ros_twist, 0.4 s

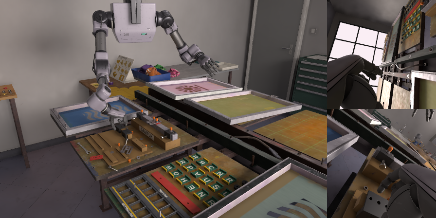R 510 -190 41, -5 13 -99, -17 98 14, 35, tips 15 12 125, 24 81 126, 5 44 74, -11 40 66, -27 38 60. L 427 413 282, 42 53 -74, -90 36 -26, 96, tips 15 12 123, 26 -105 124, 5 -106 125, -16 -106 122, -40 -102 103. Base. Camera 1857 -328 668, -89 26 -36, 28 96 0

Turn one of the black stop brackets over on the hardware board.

right_twist: {linear: {x: -0.001, y: 0.002, z: -0.006}, angular: {x: 0.00, y: 0.00, z: 0.00}}
right_gripper: {position: 0.033}
right_thumb: {thumb_x: 0.000, thumb_y: 0.009, thumb_z: 0.000}
right_index: {index_x: 0.000, index_y: -0.006, index_z: 0.000}
right_middle: {middle_x: 0.000, middle_y: 0.000, middle_z: 0.000}
right_ring: {ring_x: 0.000, ring_y: 0.000, ring_z: 0.000}
right_little: {little_x: 0.000, little_y: 0.000, little_z: 0.000}
left_twist: {linear: {x: 0.000, y: 0.000, z: 0.000}, angular: {x: 0.00, y: 0.00, z: 0.00}}
left_gripper: {position: 0.096}
left_thumb: {thumb_x: 0.000, thumb_y: 0.000, thumb_z: 0.000}
left_index: {index_x: 0.000, index_y: 0.000, index_z: 0.000}
left_middle: {middle_x: 0.000, middle_y: 0.000, middle_z: 0.000}
left_ring: {ring_x: 0.000, ring_y: 0.000, ring_z: 0.000}
left_little: {little_x: 0.000, little_y: 0.000, little_z: 0.000}
cmd_vel: {linear: {x: 0.000, y: 0.000}, angular: {z: 0.000}}
